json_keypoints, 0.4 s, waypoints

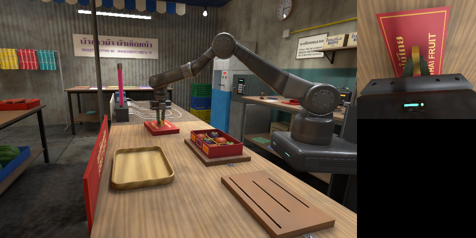R 738 -228 43, 0 0 -100, -90 -44 -1, 15. Base. Camera 569 815 316, 6 -97 -24, -100 -7 1
{"arm": {"points": [737.0, -228.6, 163.3, 753.4, -220.4, 43.4, 721.7, -236.1, 43.3]}, "base": [0.0, 0.0, 0.000]}

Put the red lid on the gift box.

{"arm": {"points": [727.6, -218.3, 231.1, 742.0, -211.2, 111.1, 713.8, -225.1, 111.0]}, "base": [-0.1, 0.1, 0.000]}
